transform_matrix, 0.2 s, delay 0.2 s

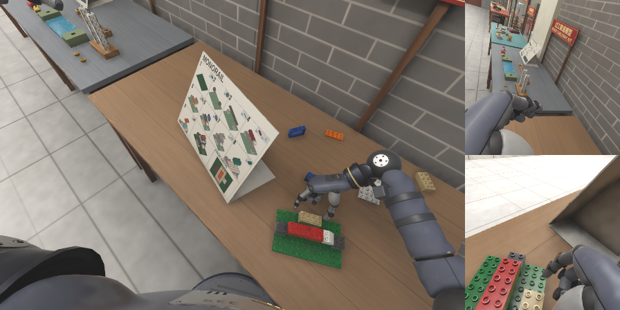R 395 -157 60, -47 10 -88, 15 99 4, 49, tips 15 3 124, 15 90 126, 7 43 74, -10 40 66, -21 39 59. L 420 368 560, 73 -39 -56, -52 -85 -8, 96, tips 15 12 123, 21 -106 124, 4 -106 125, -13 -107 122, -28 -104 102. Base. Head 13 55. Camera 120 16 680, 55 12 -82, 22 -98 0
right matrix: -0.873 0.147 -0.466 0.395 0.111 0.988 0.104 -0.157 0.476 0.039 -0.879 0.060; gripper: 0.049; thumb: 0.015 0.003 0.124; index: 0.015 0.090 0.126; middle: 0.007 0.043 0.074; ring: -0.010 0.040 0.066; little: -0.021 0.039 0.059
left matrix: 0.441 -0.517 0.733 0.420 -0.348 -0.852 -0.391 0.368 0.827 -0.083 -0.556 0.560; gripper: 0.096; thumb: 0.015 0.012 0.123; index: 0.021 -0.106 0.124; middle: 0.004 -0.106 0.125; ring: -0.013 -0.107 0.122; little: -0.028 -0.104 0.102
base: 0.000 0.000 0.000
head: 0.221 0.966

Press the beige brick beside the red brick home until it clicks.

right matrix: -0.970 0.074 -0.231 0.392 0.053 0.994 0.095 -0.130 0.237 0.080 -0.968 0.058; thumb: 0.016 0.003 0.124; index: 0.015 0.090 0.125; middle: 0.007 0.044 0.073
